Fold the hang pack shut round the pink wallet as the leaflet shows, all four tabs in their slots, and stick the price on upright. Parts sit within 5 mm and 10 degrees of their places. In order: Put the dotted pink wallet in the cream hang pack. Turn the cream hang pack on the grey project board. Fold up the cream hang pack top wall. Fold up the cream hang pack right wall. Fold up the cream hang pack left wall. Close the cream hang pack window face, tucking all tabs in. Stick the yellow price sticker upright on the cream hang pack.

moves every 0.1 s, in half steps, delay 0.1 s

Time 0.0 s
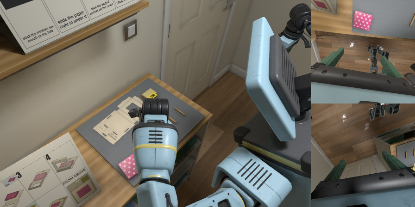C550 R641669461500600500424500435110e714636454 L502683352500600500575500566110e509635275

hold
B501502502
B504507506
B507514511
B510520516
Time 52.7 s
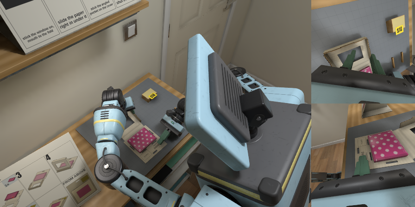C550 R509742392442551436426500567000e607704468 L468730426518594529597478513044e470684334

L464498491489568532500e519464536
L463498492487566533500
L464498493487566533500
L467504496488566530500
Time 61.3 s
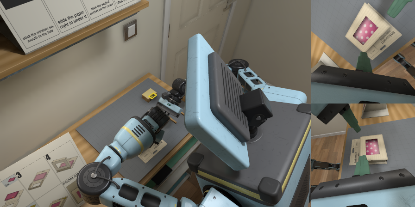C550 R507728407456564437416496554000e603693471 L489726383472596508593529477000e461669316

R496498568540442481500 L492506479500422500500e504506514
R497500569540442481500e417452481 L496508477500422500500e505488509
R496498572541444483500 L495508475500422500500e504480507
R493494576542444485500 L496506477500422500500e503486501
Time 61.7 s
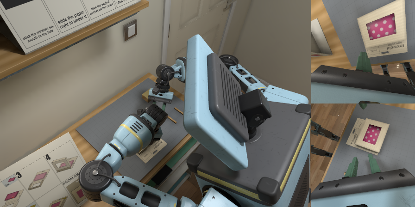C550 R506727423495586449400499508032e583682467 L487727377473596489587530538000e462668318

R493500578543444482500 L497510479499422498500
R489496580543444482500 L498508480501422497500
R491500579543446482500 L503514482504428484500
R489494580544444484500 L506508487512432470500
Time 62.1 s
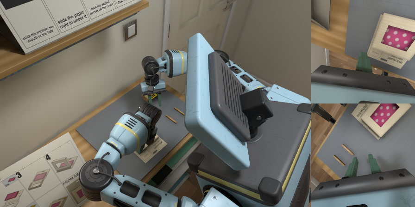C550 R504726437518595475404512473032e572675461 L487728373483596477558529576000e461669318

R489492580544444484500e453454463 L506508490516434460500
R487492577544444484500e461454465 L507506491520436458500
R487494573542446485500 L508504493520438458500
R488500563538452485500 L507502496520438458500
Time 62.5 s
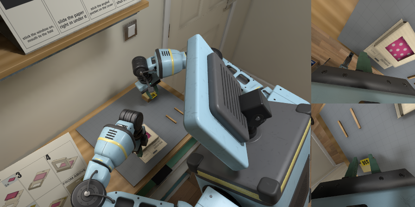C550 R502724454532594515424535445032e562666453 L488730371518598488518509598000e457677303

R492518546524470490500 L505504497519438457500
R493530527 L503502498520436458500
R496524514 L502502499518436459500
L499500498519436457500
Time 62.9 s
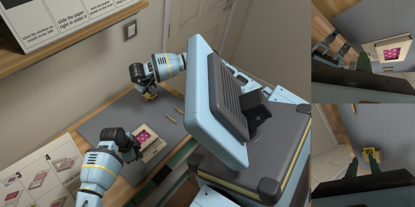C550 R500728464532587538441550436032e559667450 L489731370548585521466495594000e458687279

R500502500 L496498498520438458500
L496498498519442461500
L497498499511464475500
L498500501504486491500
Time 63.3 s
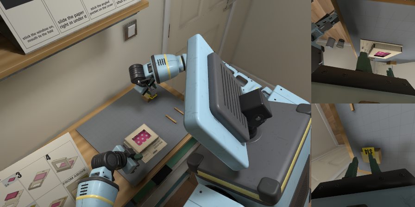C550 R499728464532587539441550436032e559667450 L488731369553566554429500570000e463692263

L499500503
hold
hold
hold
L502500499
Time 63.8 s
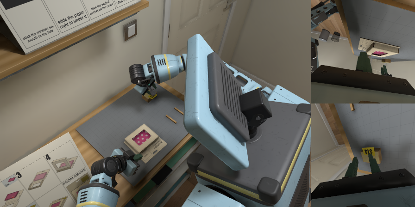C550 R499728464532587539441550436032e559667450 L488731370553564556427500569000e463692262

L503500498
R499500498
hold
hold
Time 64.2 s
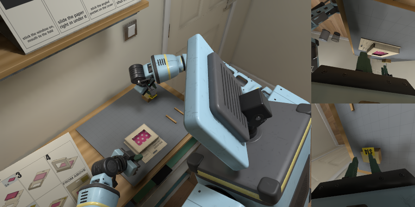C550 R499728464532587539441550436032e559667450 L488731369553564556427500569000e463692262

hold
R503514482498500497500
R507528464497500495500
R504534472 L500500500
R501530490
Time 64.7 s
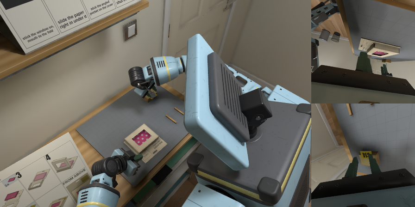C550 R500732459534586537442550436032e558669450 L488731369553564556427500569000e463692262

R500526500
R499524503
R498518504
R497510502500500500491
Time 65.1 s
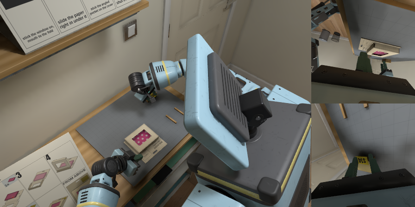C550 R500737459534586537442550436032e557671449 L489731369553564556427500569000e463692262

R498504504
R499500505500500500484
hold
R501498502500500500493
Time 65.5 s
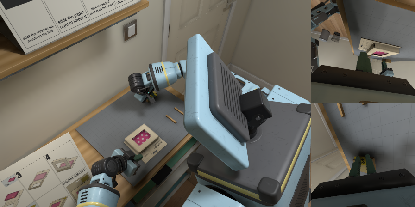C550 R500738460534586537442550436016e556672449 L488731369553564556427500569000e463692262

R502496503
R503496505500500500493
R503498505
R501504502
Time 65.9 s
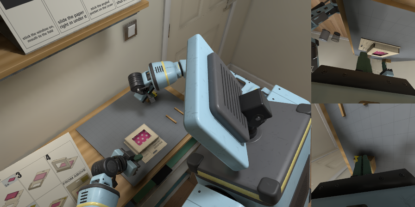C550 R500737460534586537442550436000e557672449 L488730369553564556427500569000e463691262

hold
R501502502
R503496501
R503486501
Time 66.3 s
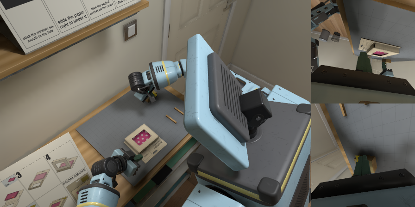C550 R500737460534586537442550436000e557672449 L488731369553564556427500569000e463692262

R503468498
R504452495
R507442491
R508442490e510452501
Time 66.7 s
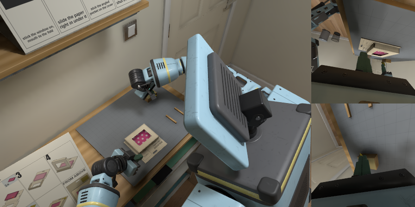C550 R501731460533587537442550436000e558668450 L489731369553564556427500569000e463692262

R508464493e509460499
R503486498e502482499 Le498492501
hold
hold
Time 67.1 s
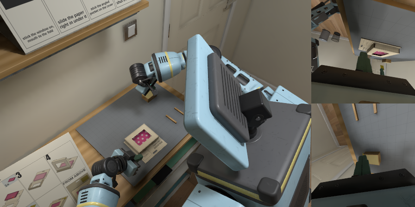C550 R502723458533586538442550436000e560661450 L489731369553564556427500569000e463691262

hold
hold
R497500472500530512500
R495502445499560522500
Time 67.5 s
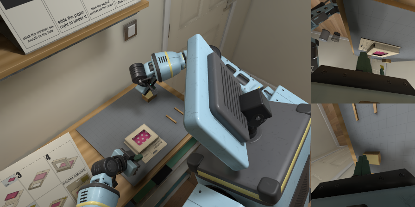C550 R502723459534586537442550436000e560661450 L488731369553564556427500569000e463691262

R493502432497572527500
R493502432497572527500
R493502432499572526500
R491502433499572526500
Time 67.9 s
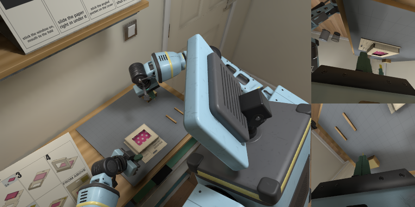C550 R501723446531593521411536471000e560662451 L488731369553564556427500569000e463691262

R491502433499572526500
R490502436499572526500e517494513
R490502436497572527500e517492513
R490500436497572527500
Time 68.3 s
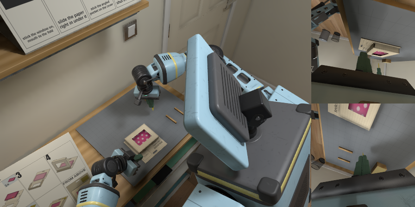C550 R499724430517598506405515528000e563662454 L489731369553564556427500569000e463691262

R490502436495574524500
R489504434492574518500
R492502431485574511500
R495502424479572503500
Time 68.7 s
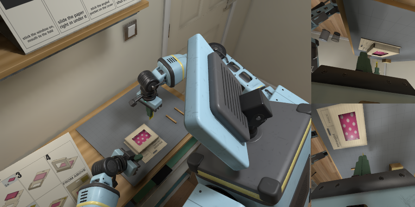C550 R497724416501600496432503573000e565662455 L488731369553564556427500569000e463690262

R495504424474572499500
R495506424472572500500e497506499
R493506425472572500500e497506499
R492504428472572500500
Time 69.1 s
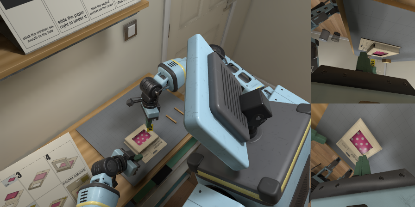C550 R496725399494598479478519596000e564664455 L488731369553564556427500569000e463691262

R491504433472572500500
R492508440471572498500
R493510444473570497500
R491512449474566499500
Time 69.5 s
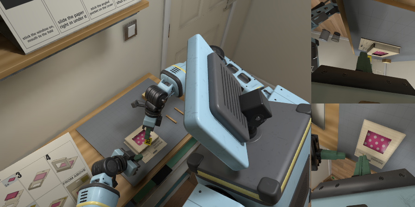C550 R495726385480592466528538588000e564666455 L488731369553564556427500569000e463691262

R491526461479558500500
R491540473481548499500
R494530485488528500500
R498512497
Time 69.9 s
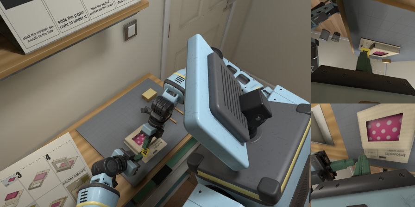C550 R493732377466587463559550564000e563669454 L488731369553564556427500569000e463691262

hold
hold
hold
hold
R498500501
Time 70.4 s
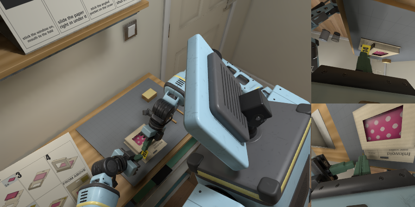C550 R493732377465586464560550563000e563669454 L488731369553564556427500569000e463691262

R499500503
hold
hold
hold
R498512501 L500508500
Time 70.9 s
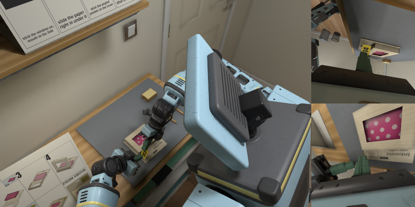C550 R493732378465586464560550563000e563669455 L488731369553564556427500569000e463691262

R499522503502502499500 L500518500
R501524502 L506524506
R501516502e500502500 L512522512
R505512504e505500504 L516520516
